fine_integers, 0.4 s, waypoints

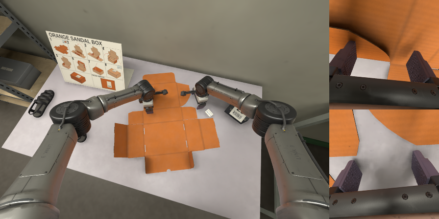R 585 -203 18, 0 0 -100, 97 23 0, 94. L 550 92 34, -1 0 -100, -99 -13 1, 94. Base. Head 0 69. Camera 216 0 804, 36 0 -93, 0 -100 0
58510,-20254,1834,19474,24648,-10,9357,54982,9208,3377,23509,-20732,-63,9390,0,0,0,1,11998

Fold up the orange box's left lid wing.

58468,-20008,1046,19467,24651,-19,9357,54948,8968,1721,23504,-20727,-84,9400,1,-1,-1,-20,11989
